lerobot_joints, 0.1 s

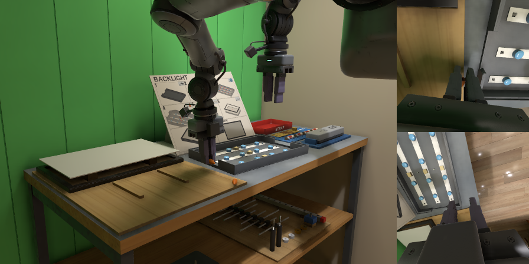R joints 122 38 -123 121 -67 15 -97, 418 -198 216, 0 0 -100, -100 9 0, 27. L joints 87 -5 -116 60 -63 13 -32, 528 -44 41, -3 -7 -100, -17 -98 8, 12. Torso joints 600. Base. Camera -152 641 342, 71 -67 -22, -69 -73 0
{"right_j1.pos": 122.1, "right_j2.pos": 38.3, "right_j3.pos": -123.2, "right_j4.pos": 121.0, "right_j5.pos": -67.2, "right_j6.pos": 15.1, "right_j7.pos": -96.7, "right_grip.pos": 29, "left_j1.pos": 87.2, "left_j2.pos": -4.6, "left_j3.pos": -115.8, "left_j4.pos": 60.0, "left_j5.pos": -63.0, "left_j6.pos": 13.0, "left_j7.pos": -32.1, "left_grip.pos": 13, "t1.pos": 600.3, "forward.pos": 0.0, "left.pos": 0.0, "turn_left.pos": 0.0}

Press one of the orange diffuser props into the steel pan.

{"right_j1.pos": 120.1, "right_j2.pos": 29.9, "right_j3.pos": -120.9, "right_j4.pos": 115.1, "right_j5.pos": -65.8, "right_j6.pos": 17.1, "right_j7.pos": -93.4, "right_grip.pos": 26, "left_j1.pos": 85.5, "left_j2.pos": 0.8, "left_j3.pos": -110.6, "left_j4.pos": 62.8, "left_j5.pos": -61.5, "left_j6.pos": 13.4, "left_j7.pos": -28.8, "left_grip.pos": 0, "t1.pos": 602.1, "forward.pos": 0.1, "left.pos": 0.1, "turn_left.pos": 0.0}
